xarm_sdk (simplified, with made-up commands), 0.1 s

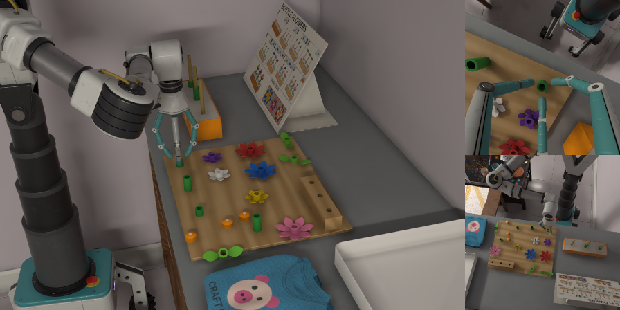R 398 -92 838, 0 0 -100, 0 100 0, 35, tips 0 -24 200, 21 12 199, -21 12 200. Base. Camera 402 -1555 1709, 8 85 -52, 99 -13 -5
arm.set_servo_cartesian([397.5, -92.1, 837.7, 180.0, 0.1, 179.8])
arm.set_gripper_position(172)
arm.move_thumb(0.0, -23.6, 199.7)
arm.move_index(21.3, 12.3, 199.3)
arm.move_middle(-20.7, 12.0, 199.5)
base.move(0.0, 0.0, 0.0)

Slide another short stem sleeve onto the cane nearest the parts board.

arm.set_servo_cartesian([397.8, -91.7, 823.4, 180.0, 0.1, 179.8])
arm.set_gripper_position(87)
arm.move_thumb(0.0, -16.4, 199.2)
arm.move_index(14.5, 8.7, 198.8)
arm.move_middle(-14.0, 7.9, 199.0)
base.move(0.0, -0.2, 0.0)
